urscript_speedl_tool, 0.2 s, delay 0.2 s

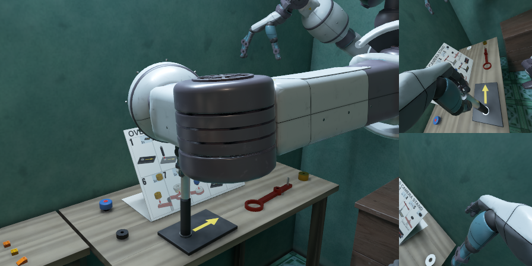R 244 159 1510, 0 100 0, -86 0 51, 119, tips 21 -14 152, 34 130 154, 9 130 155. L -35 399 943, 1 100 -2, -31 -2 -95, 23, tips 21 -36 154, 33 -79 155, 9 -79 155. Camera 627, 0 31 95, 100 -1 0

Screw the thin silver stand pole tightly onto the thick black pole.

speedl(in_tool([0.000, 0.000, 0.000, 0.00, 0.00, 0.00]), a=5) # right
rq_move(0) # right
set_thumb([0.000, 0.000, 0.000]) # right
set_index([0.000, 0.000, 0.000]) # right
set_middle([0.000, 0.000, 0.000]) # right
speedl(in_tool([-0.001, -0.003, 0.000, -0.01, 0.00, 0.15]), a=5) # left
rq_move(222) # left
set_thumb([-0.001, -0.010, -0.002]) # left
set_index([0.000, 0.012, 0.000]) # left
set_middle([0.000, 0.009, 0.000]) # left
